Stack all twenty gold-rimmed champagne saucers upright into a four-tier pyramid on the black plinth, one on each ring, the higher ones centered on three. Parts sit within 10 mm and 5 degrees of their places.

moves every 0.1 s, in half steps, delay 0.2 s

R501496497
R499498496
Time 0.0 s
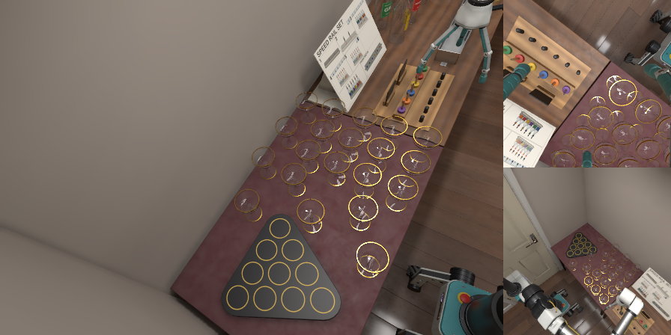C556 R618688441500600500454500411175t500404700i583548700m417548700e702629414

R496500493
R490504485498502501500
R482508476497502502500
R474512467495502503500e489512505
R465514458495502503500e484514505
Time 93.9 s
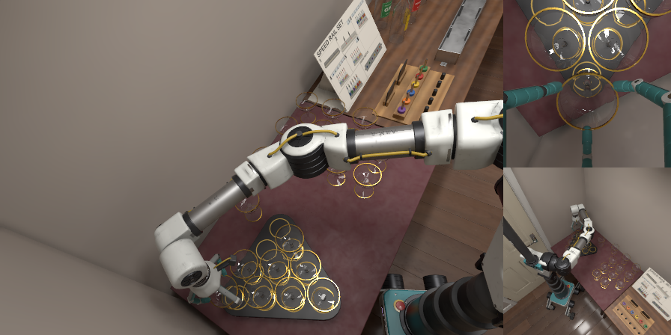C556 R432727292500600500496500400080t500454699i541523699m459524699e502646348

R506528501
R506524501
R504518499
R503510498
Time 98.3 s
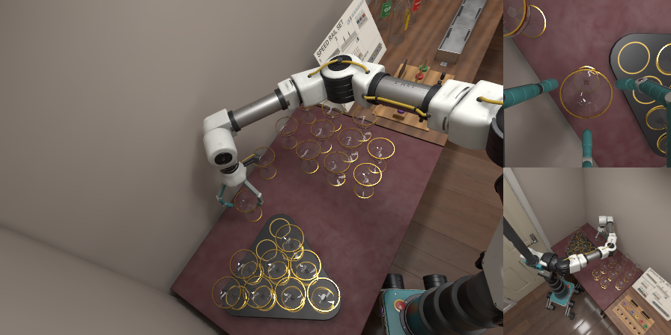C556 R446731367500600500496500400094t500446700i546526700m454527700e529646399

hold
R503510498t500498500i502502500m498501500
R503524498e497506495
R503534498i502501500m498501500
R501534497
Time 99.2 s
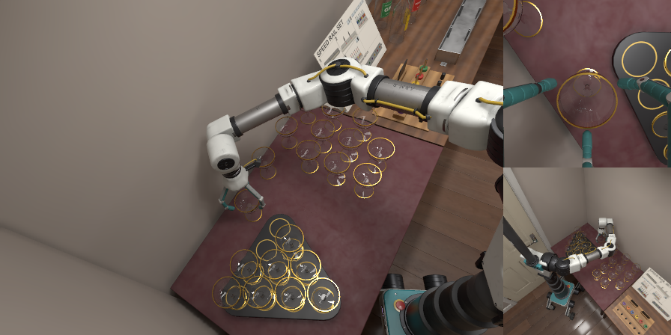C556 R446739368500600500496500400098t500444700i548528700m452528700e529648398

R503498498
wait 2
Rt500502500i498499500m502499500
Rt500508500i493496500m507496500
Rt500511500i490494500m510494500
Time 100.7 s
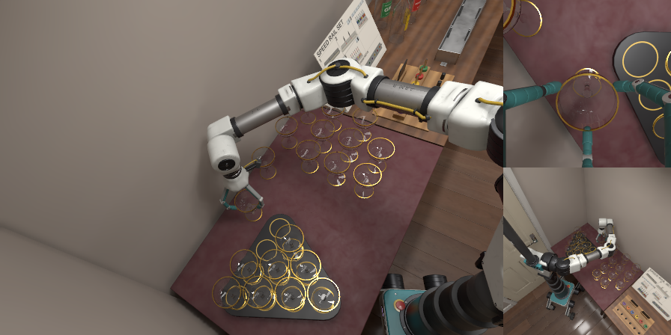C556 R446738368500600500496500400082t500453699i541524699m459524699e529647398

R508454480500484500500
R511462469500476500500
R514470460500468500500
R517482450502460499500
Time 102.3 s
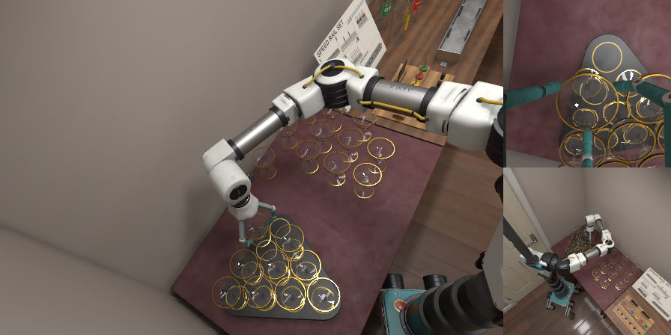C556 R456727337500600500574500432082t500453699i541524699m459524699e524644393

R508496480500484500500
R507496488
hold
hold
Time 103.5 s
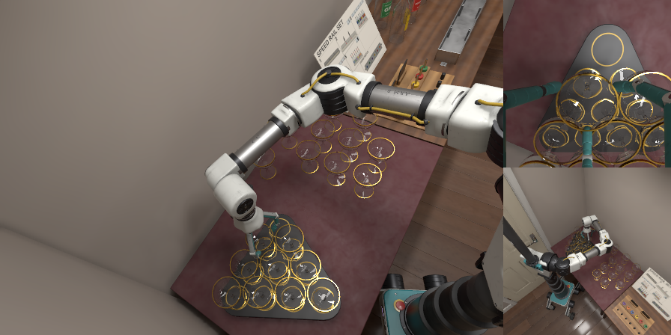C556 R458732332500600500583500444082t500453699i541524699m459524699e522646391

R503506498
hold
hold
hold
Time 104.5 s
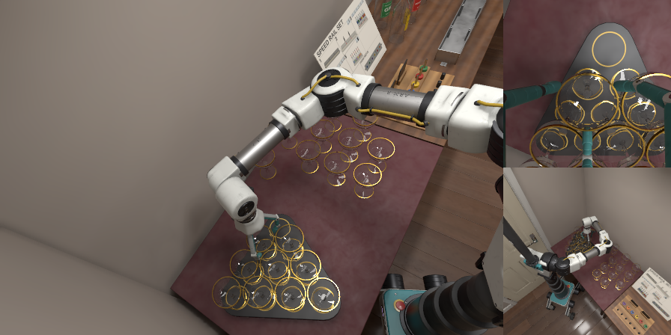C556 R458735331500600500584500445086t500451699i543525699m457525699e522648391

Rt500496500i503502500m496502500
Rm497501500
Ri502501500
Ri501500500
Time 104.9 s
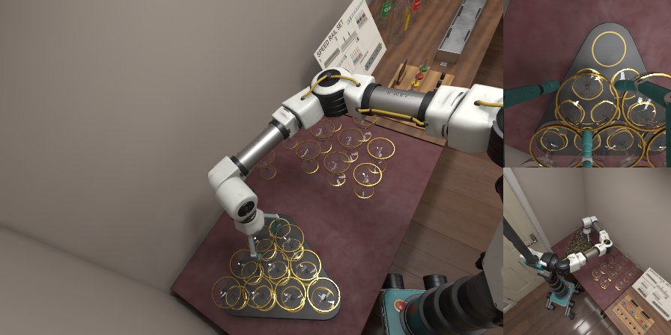C556 R458735331500600500584500445092t500448699i545527699m454526699e522648391

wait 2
R502492499
R502484499
R503474501
R508466504
R514460517
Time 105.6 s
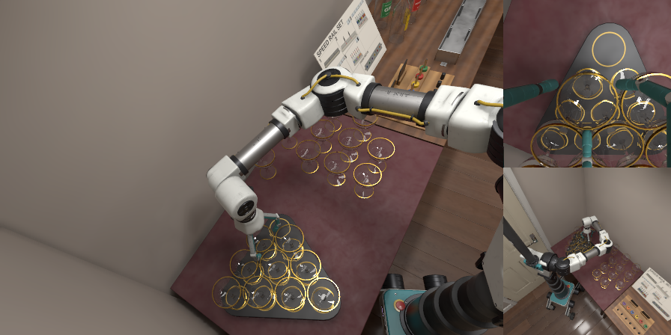C556 R458733331500600500584500445093t500447699i546527699m454526699e523647391

R522460533
R534464555500502500500e543478551
R544472574e558476562
R553482592500502500500
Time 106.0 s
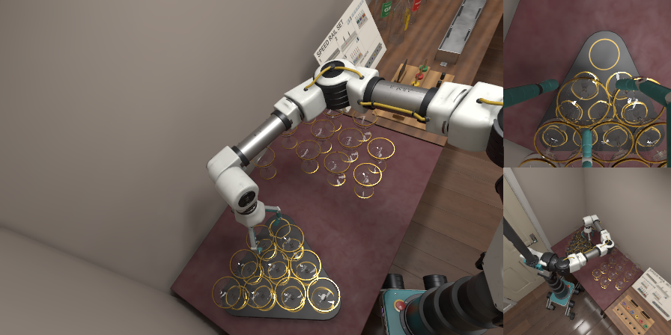C556 R461727337500600500583500445093t500447699i546527699m454526699e527644396

R562490605500502500500
R566496612
R569498615500502500500
R569502615
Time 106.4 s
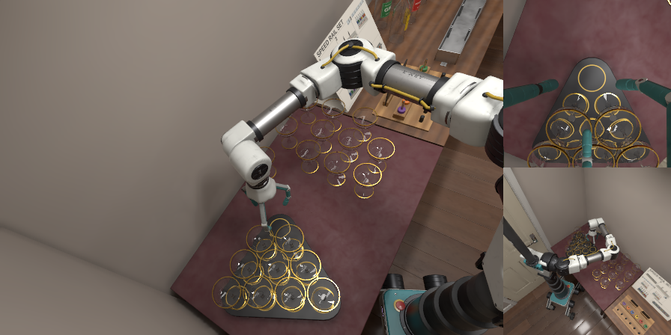C556 R471725355500600500583500444093t500447699i546527699m454526699e541641409

R567504616502502499500
R569506615502502499500
R568510614
R568512614500502500500
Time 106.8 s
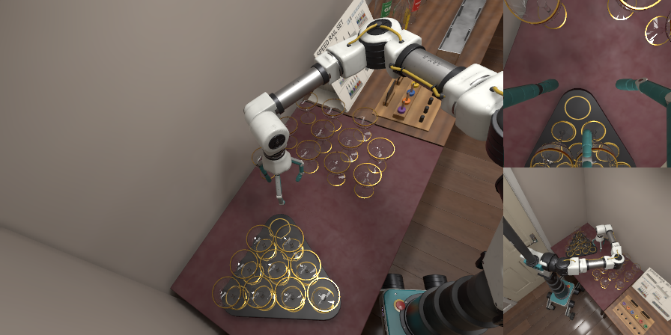C556 R481725373500600500582500443093t500447699i546527699m454526699e555639417

R568514614
R565514613500502500500
R561514608502502499500
R553512592502502499500
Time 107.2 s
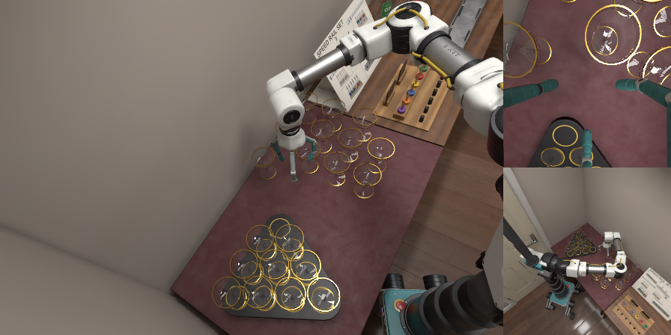C556 R494729396500600500582500442093t500447699i546527699m454526699e576635425

R545510576
R534506555
R523502535
R513500516
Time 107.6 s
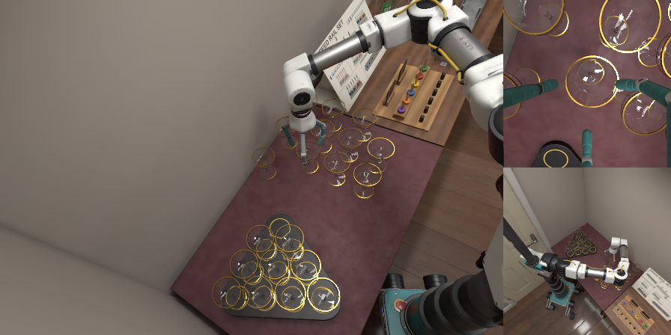C556 R502731411500600500581500441093t500447699i546527699m454526699e587633426

R506498506500502500500
hold
hold
hold
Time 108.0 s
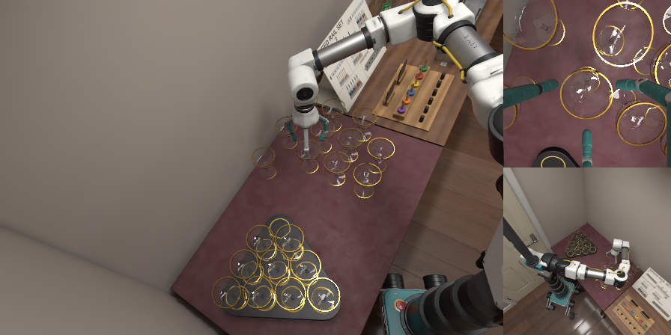C556 R504731413500600500581500441093t500447699i546527699m454526699e588632426

R502510496t500497500i503501500m498502500
R501524497
R501536497i502501500
R501536497m499500500
R502528496
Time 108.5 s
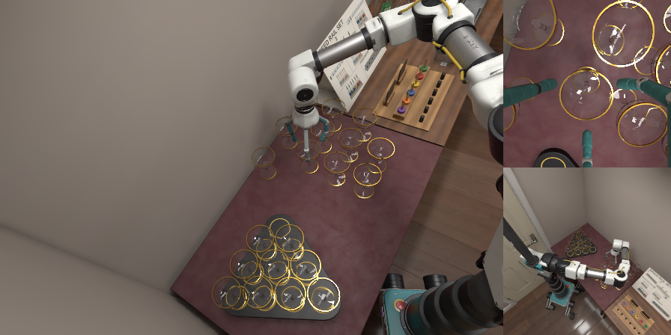C556 R504734413500600500581500441098t500444699i548528699m452528700e587633426

R503518498
hold
hold
hold
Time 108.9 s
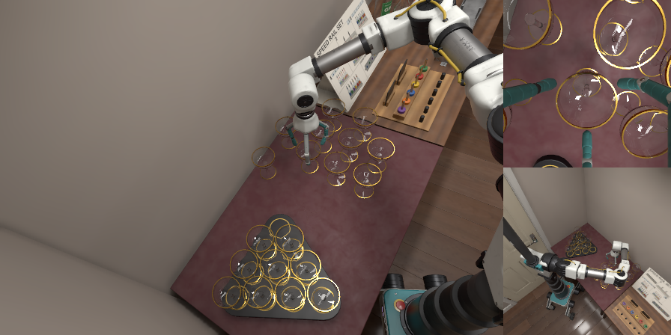C556 R504739413500600500581500441098t500444699i548528699m452528700e586634426

hold
Rt500506501i495497500m505497500
Rt500512501i490494500m510495500
Rt500512500i490494500m510494500
Rt500504500i495497500m505497500
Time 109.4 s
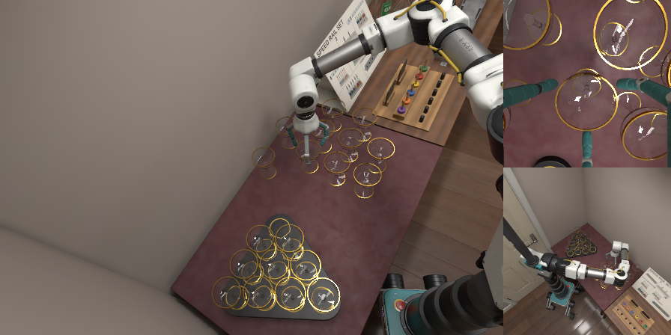C556 R504739413500600500581500441087t500451700i543525699m457525700e586634426

Rt500509498i488493498m512492498
Rt500515498i480488497m521487497
R501494497t500516497i479488496m521487496
R501488497
R499480496
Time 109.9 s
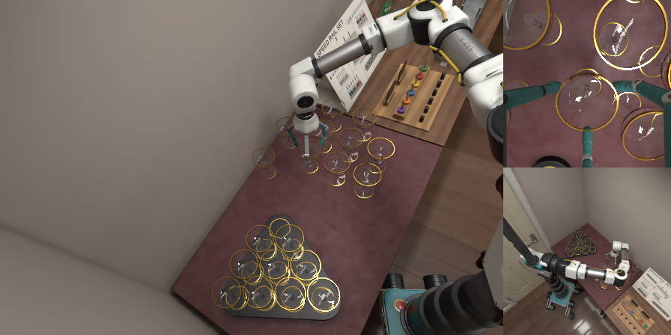C556 R504739413500600500581500441081t500453699i541523699m459524699e586634426

R500468493
R497460485
R489456472
R478458452500498500500
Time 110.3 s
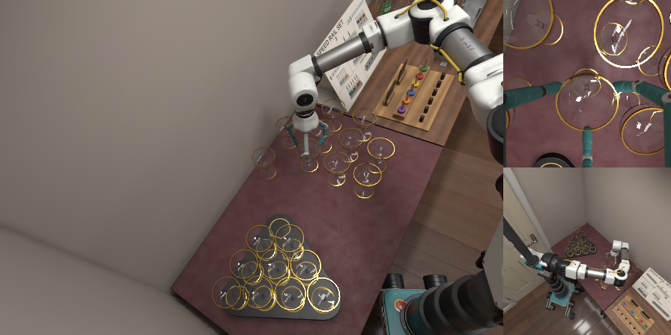C556 R503735412500600500580500441081t500453699i541523699m459524699e587633426

R467464431
R455474410e442506492
R447482394500498500500
R440488384
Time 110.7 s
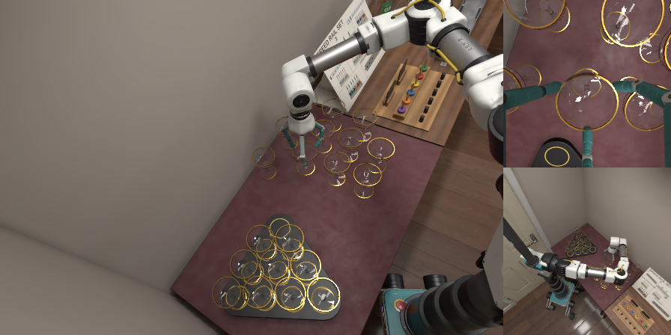C556 R498730402500600500581500441081t500453699i541523699m459524699e581634425

R440490379500498500500
R441492378500498500500
R441492378
R441492378500498500500
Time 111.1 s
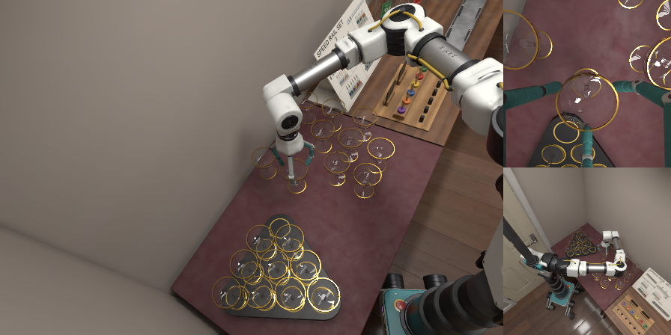C556 R487728382500600500582500442081t500453699i541523699m459524699e565637421

R442492383
R447492394
R455492410499498503500
R467494428e446504466
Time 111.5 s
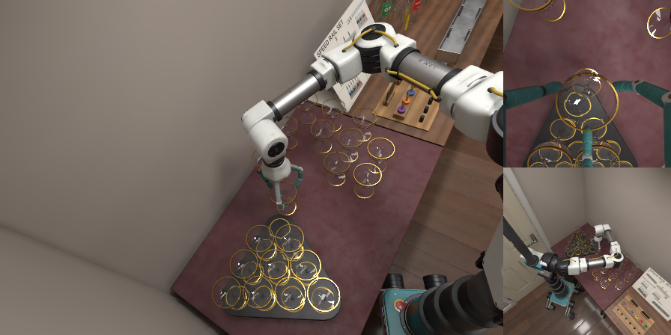C556 R476727362500600500582500443081t500453699i541523699m459524699e547641413

R479494449
R487496470
R495496484500500500500
hold
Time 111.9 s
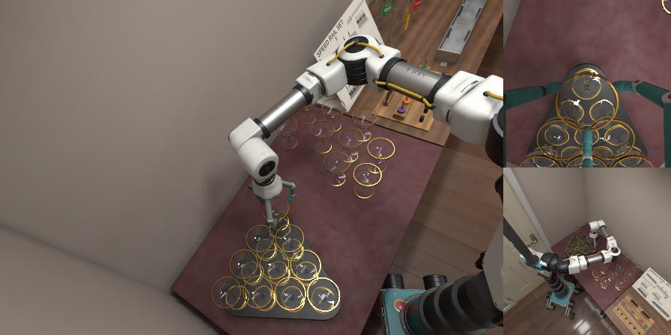C556 R471727352500600500583500444081t500453699i541523699m459524699e540642409

hold
hold
R502506496
R502518496
R501528494
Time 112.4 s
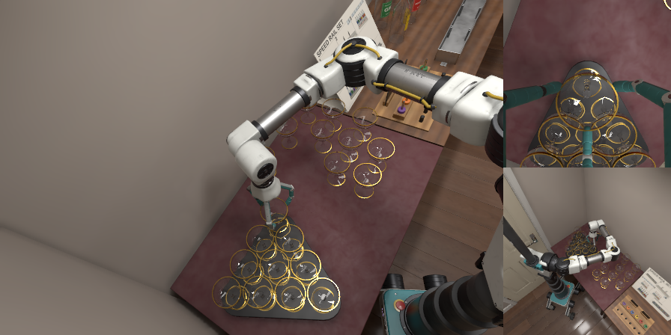C556 R471727351500600500583500444081t500453699i541523699m459524699e539642408

R501530494500498500500
R502526496
R503518498
R502510499
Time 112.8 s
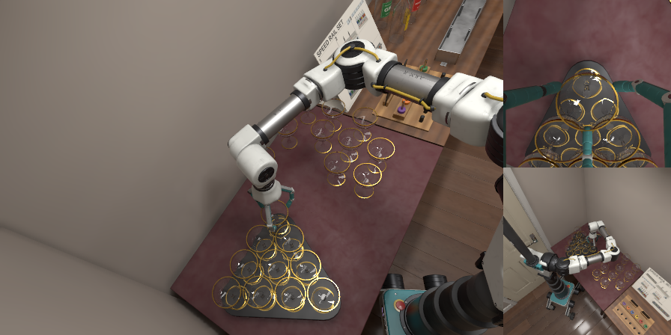C556 R471732350500600500583500444081t500453699i541523699m459524699e538644407

R501504497
hold
hold
hold
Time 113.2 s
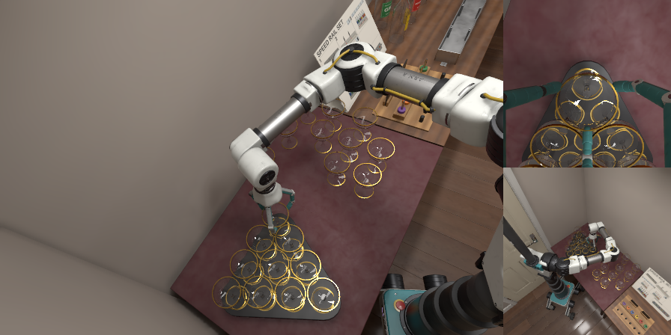C556 R471735350500600500583500444081t500453699i541523699m459524699e538645406

R503498498t500511499i484492498m515490498
Rt500504500i495497500m505496500
Rt500499500i501500500m499500500
Rt500499500i501501500m499501500
Rt500499500i501501500m499501500
Rt500498500i502501500m499501500
Rt500495500i504502500m497502500
hold
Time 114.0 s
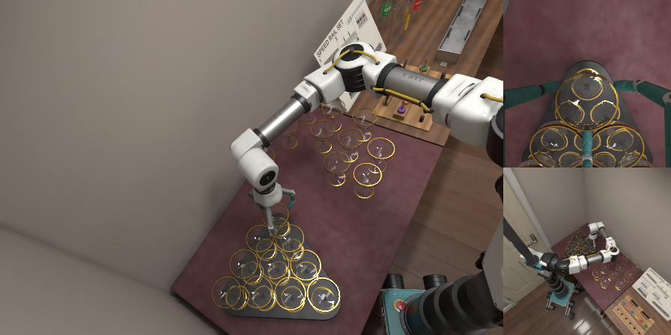C556 R471735350500600500583500444087t500450699i543525699m457525700e538645406

Rt500498500m498501500
hold
hold
Rt500500501
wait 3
R502492499
R502484499
R502472499500502500500
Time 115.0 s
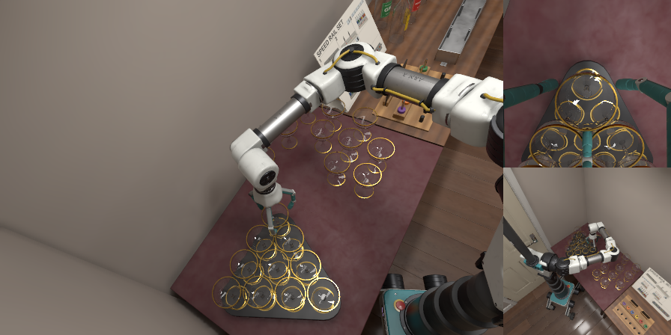C556 R471735350500600500583500444094t500446700i546526699m454527700e538645406

R504464502500504500500
R506460513500508500500
R508460523500516500500
R513466537500524500500
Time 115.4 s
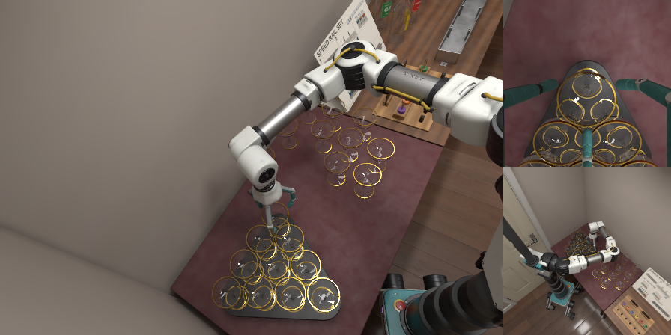C556 R471730351500600500582500443094t500446700i546526699m454527700e539643408

R519474550502532499500
R522484562502538499500
R525490570500544500500
R525496574500546500500
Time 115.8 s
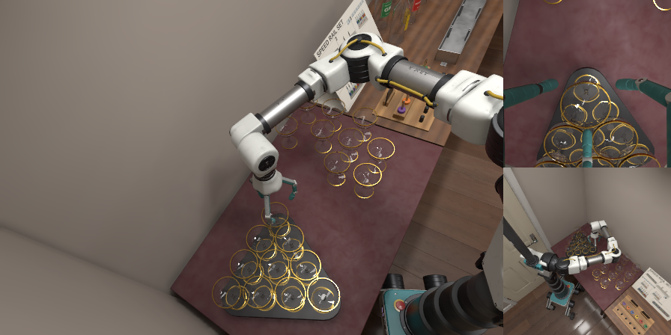C556 R473725358500600500573500431094t500446700i546526699m454527700e545641412

R525498577500548500500
R525498577500548500500
R525496577500548500500
R526496576500548500500
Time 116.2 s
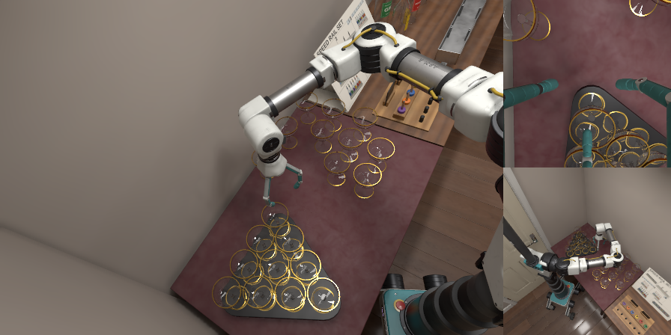C556 R477725372500600500551500414094t500446700i546526699m454527700e554639417

R525496574502548499500
R525498574502548499500
R525498574500548500500e544486516
R526498576500548500500
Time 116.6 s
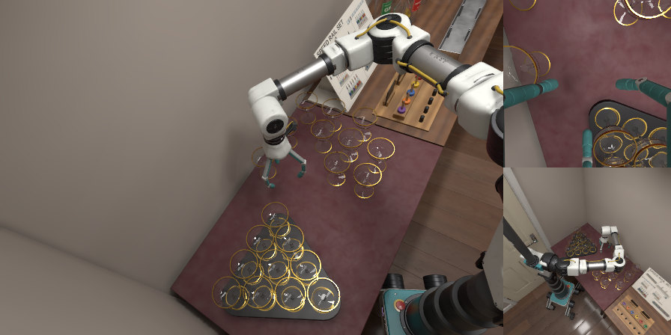C556 R481725385500600500524500403094t500446700i546526699m454527700e563638421

R526496576501548502500
R526496576500546500500
R525496577500546500500
R525498577500548500500
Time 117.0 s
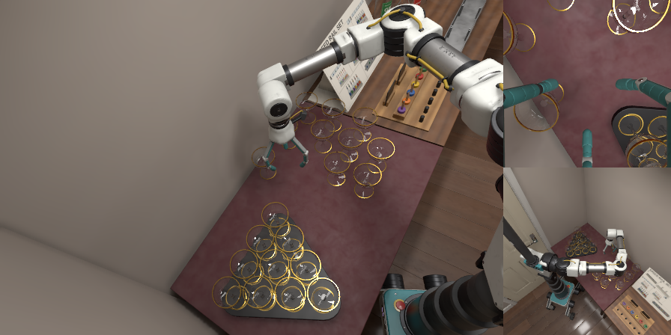C556 R486725399500600500494500400094t500446700i546526699m454527700e571636423

R526498576502548499500
R525496574503548501500
R525496574503548501500
R525496574500548500500
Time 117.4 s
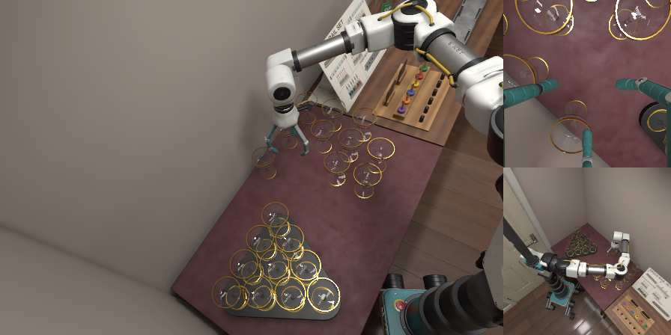C556 R490725413500600500466500406094t500446700i546526699m454527700e577634425

R526498576500548500500
R525496577500548500500
R525496577501546502500
R523498576501546502500
